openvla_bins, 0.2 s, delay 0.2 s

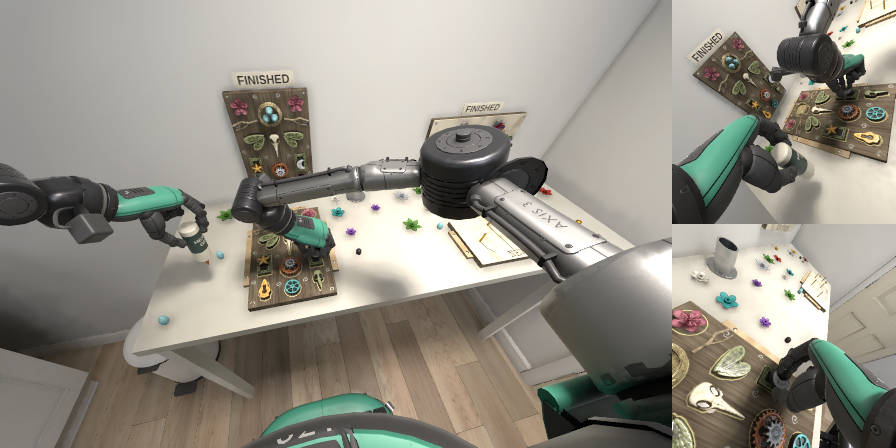R -56 68 562, -1 70 71, 97 -16 17, 19, tips 15 30 125, 24 64 126, 6 64 126, -10 41 64, -21 39 58. L -288 19 443, 4 62 78, -48 70 -53, 28, tips 15 -25 124, 24 -68 125, 6 -68 125, -10 -43 55, -22 -42 51. Base. Head -12 42. Camera 498, 1 -69 -72

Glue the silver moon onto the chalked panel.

128 128 128 128 128 128 61 129 126 128 128 130 128 128 131 128 128 128 128 128 128 128 128 128 128 128 128 128 34 128 128 128 128 128 128 128 128 128 128 128 128 128 128 128 128 128 128 128 128
